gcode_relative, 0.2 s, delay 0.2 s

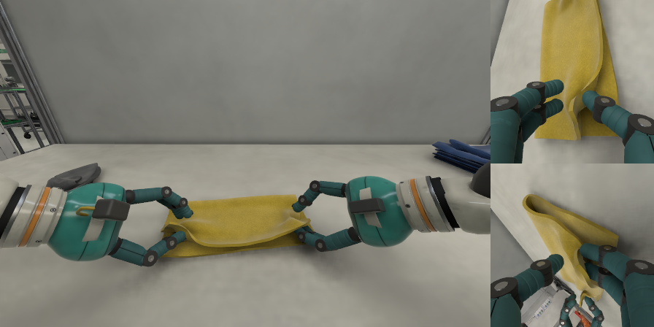R 445 -101 838, 52 61 -59, -74 -1 -67, 17, tips 0 -18 146, 12 16 147, -12 16 147. L 424 113 841, 52 -63 -58, -74 0 -67, 19, tips 0 19 146, 12 -17 147, -12 -17 147. Base. Head 0 25. Camera 200 0 1058, 91 0 -42, 0 -100 0

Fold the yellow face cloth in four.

T1 G91 G1 X0.0 Y-0.6 Z1.1 A0.0 B0.0 C0.0 S27.2
T1 M100 (thumb) 0.0 -2.4 -0.1
T1 M100 (index) 0.0 3.0 0.0
T1 M100 (middle) 0.0 3.6 0.0
T2 G91 G1 X0.5 Y0.2 Z1.6 A-0.1 B0.0 C-0.1 S27.5
T2 M100 (thumb) 0.0 1.7 -0.2
T2 M100 (index) 0.0 -1.5 -0.2
T2 M100 (middle) 0.0 -2.2 0.0
